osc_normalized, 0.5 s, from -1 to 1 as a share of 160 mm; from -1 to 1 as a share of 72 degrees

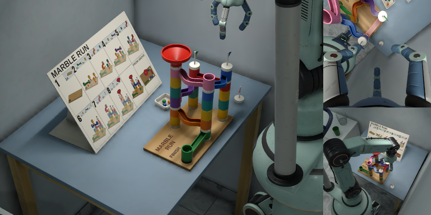R 283 -113 334, 1 3 -100, 29 -96 -3, 79, tips 0 -49 147, 40 23 147, -40 23 147. Base. Camera -413 1120 1202, 47 -60 -65, -80 -61 -1

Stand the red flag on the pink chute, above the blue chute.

[-0.147, -0.360, -0.507, -0.010, -0.003, 0.025, 0.31, 0.000, 0.086, 0.000, -0.057, -0.031, -0.006, 0.058, -0.035, -0.006, 0.000, 0.000, 0.000]
